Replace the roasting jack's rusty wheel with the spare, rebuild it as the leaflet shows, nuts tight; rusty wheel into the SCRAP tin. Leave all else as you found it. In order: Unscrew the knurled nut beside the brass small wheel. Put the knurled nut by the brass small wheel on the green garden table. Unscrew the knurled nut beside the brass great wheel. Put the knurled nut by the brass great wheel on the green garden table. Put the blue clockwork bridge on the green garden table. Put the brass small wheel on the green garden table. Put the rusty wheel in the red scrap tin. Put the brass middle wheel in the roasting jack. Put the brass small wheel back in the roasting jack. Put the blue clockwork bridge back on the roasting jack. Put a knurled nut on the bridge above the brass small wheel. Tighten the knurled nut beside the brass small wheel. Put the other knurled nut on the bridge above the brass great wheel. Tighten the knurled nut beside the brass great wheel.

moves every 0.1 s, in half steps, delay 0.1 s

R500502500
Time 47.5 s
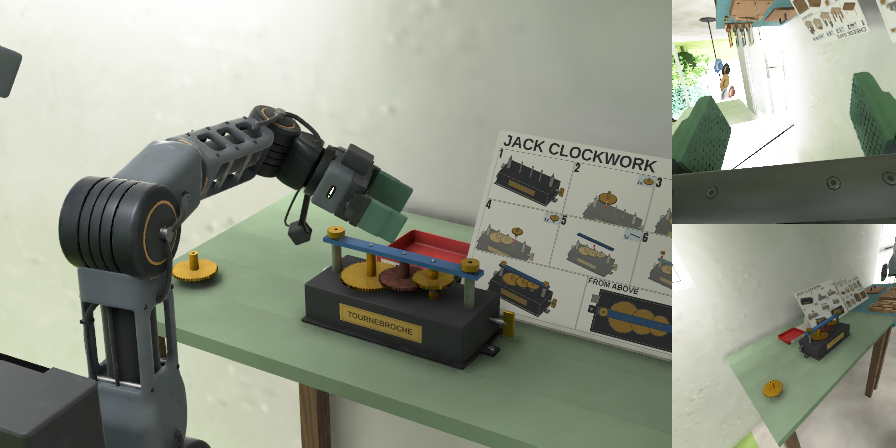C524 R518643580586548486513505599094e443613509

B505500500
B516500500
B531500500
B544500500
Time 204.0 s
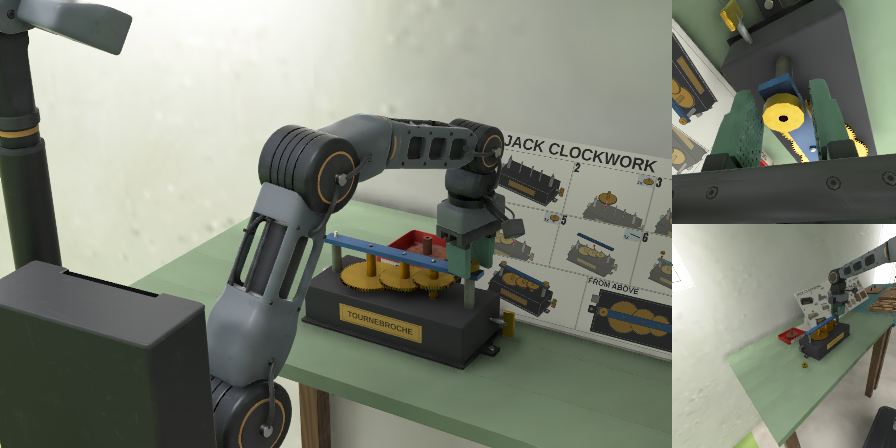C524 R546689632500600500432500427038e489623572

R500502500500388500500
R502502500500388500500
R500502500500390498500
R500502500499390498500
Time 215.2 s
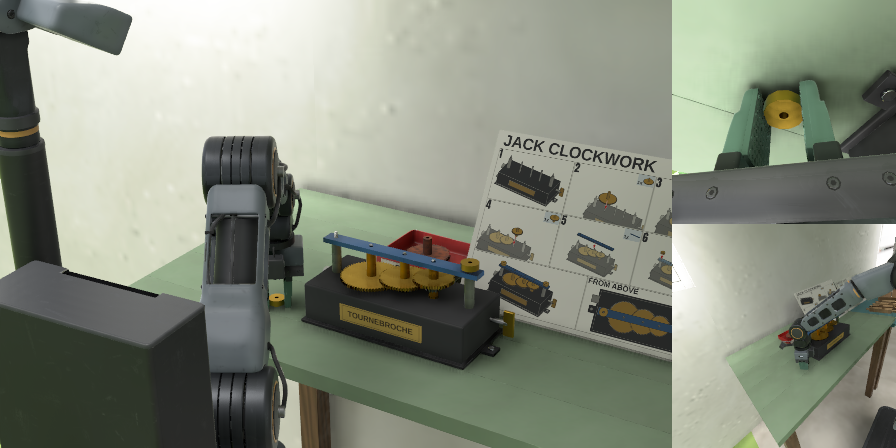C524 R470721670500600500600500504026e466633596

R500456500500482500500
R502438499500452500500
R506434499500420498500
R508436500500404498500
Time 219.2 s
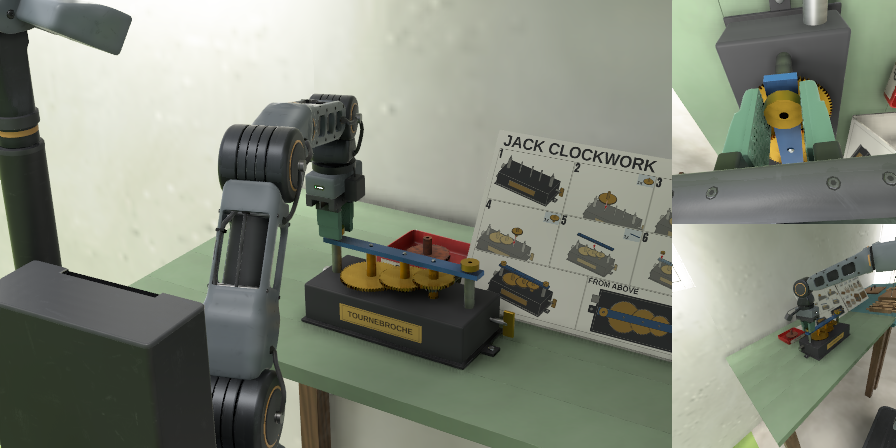C524 R496688666500600500558500581026e474626585

R500502498500610502500
R500502498501610502500
R500502498502612500500
R500502498500612502500
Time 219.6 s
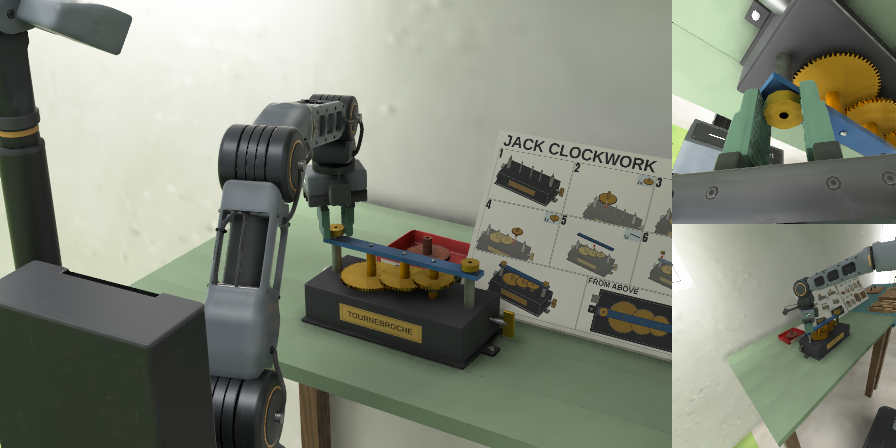C524 R496688666500600500599500512026e474626585

R500502500500610502500
R500502500500610502500
R500502500501610502500
R500502500501610502500
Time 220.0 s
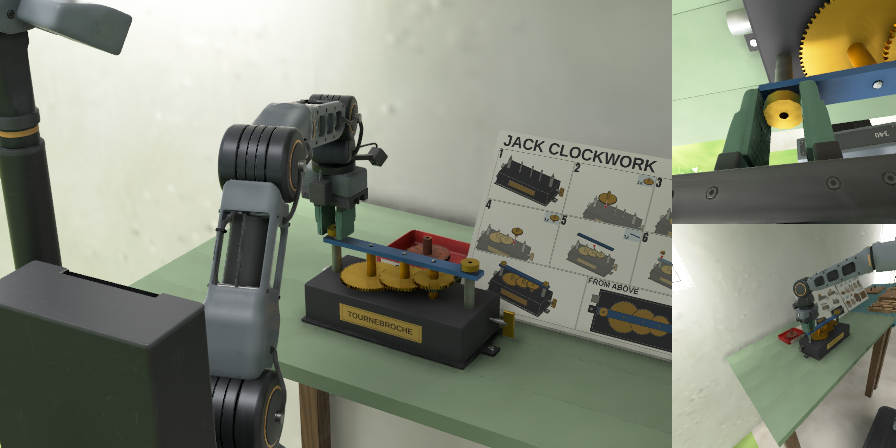C524 R496688666500600500575500434026e474626585

R500502500501610502500
R500502500501610502500
R500502500501612502500
R500502502501612502500
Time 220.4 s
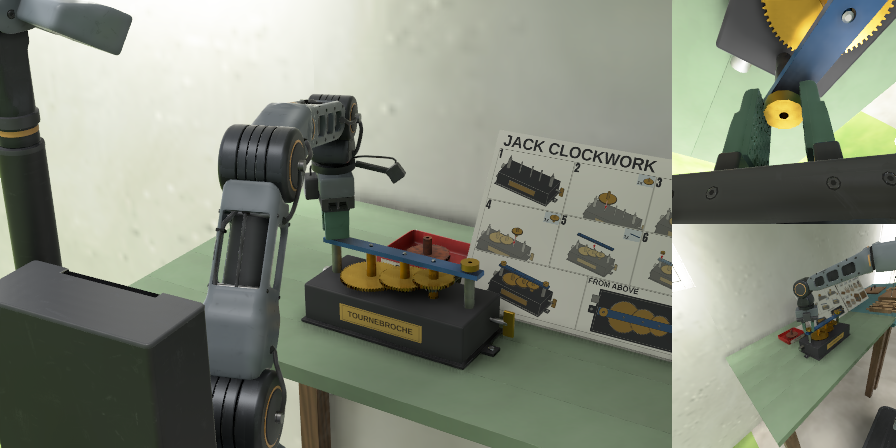C524 R496688666500600499502499400026e474626585

R500502502502610500500
R500502502502610500500
R500502502502610500500
R501502502502604500512
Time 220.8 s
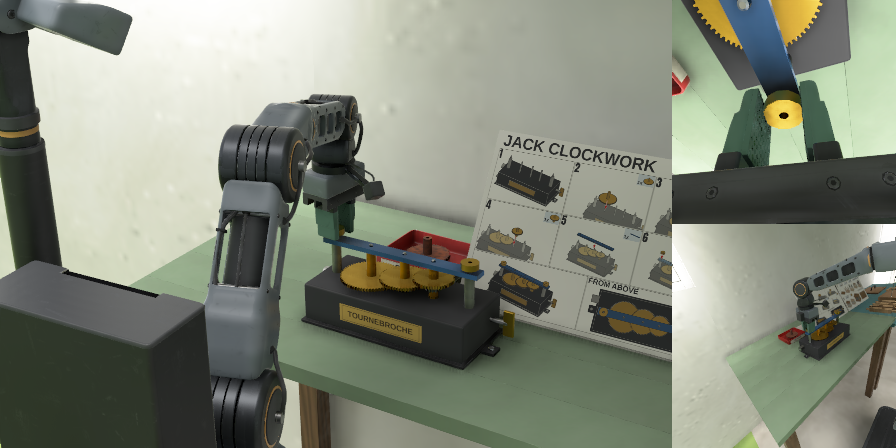C524 R496688666500600499427500432026e474626586

R502502500502572500500
R502502500502532500500
R500502500502492500500
R500502500502462500500
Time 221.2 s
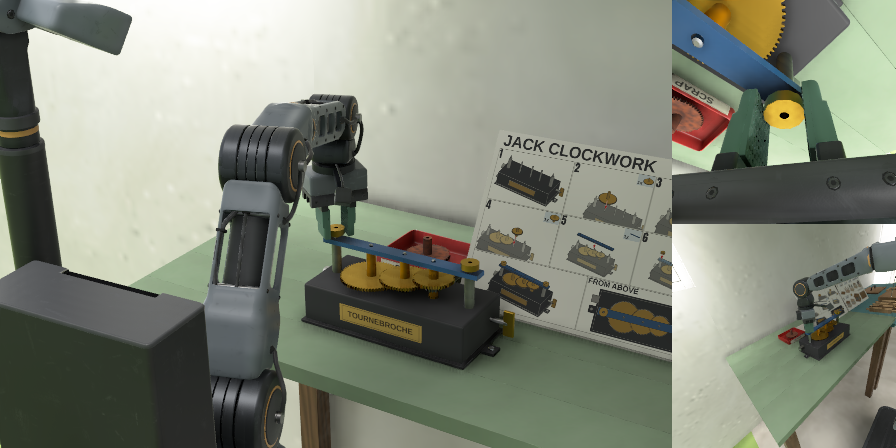C524 R496688666500600499405500468033e474626586

R500502500500428498500
R500502500500402498500
R500502500500392500500
R500502500500390500500
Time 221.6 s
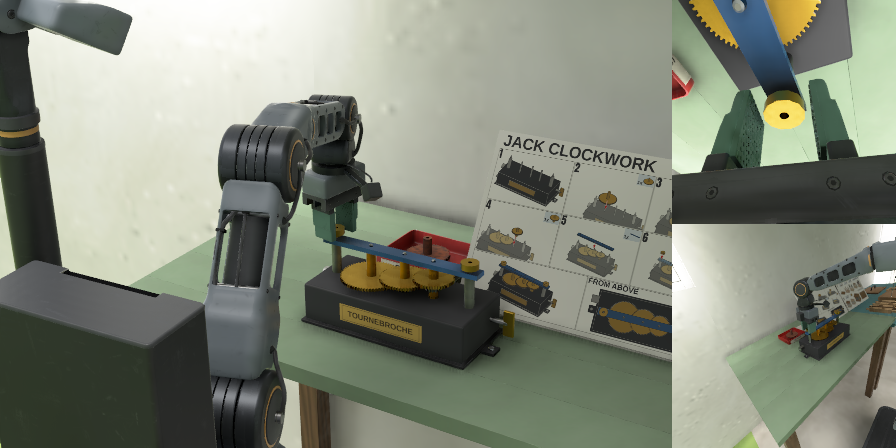C524 R495688666500600500439500421038e474626585

R500504500500390500500
R500502500500390500500
R500502500500390498500
R500502500500390498500
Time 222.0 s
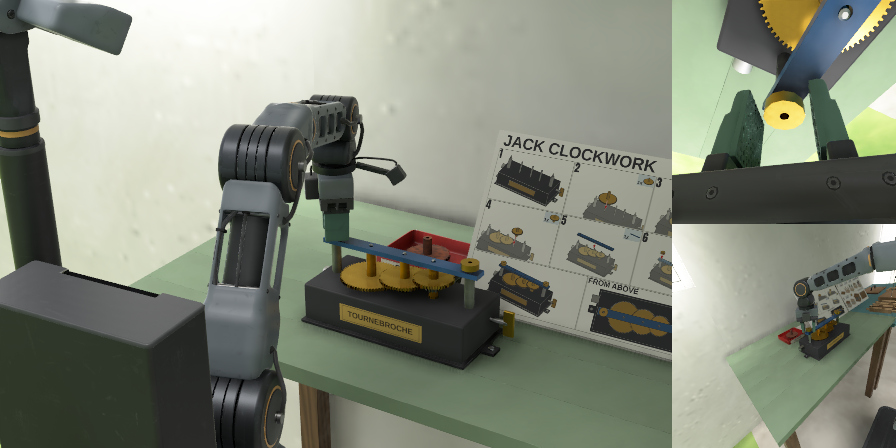C524 R496688666500600500518500402038e474626585

R500502500500388500500
R502502500498390500500
R500502500499390498500
R498502500500390498500
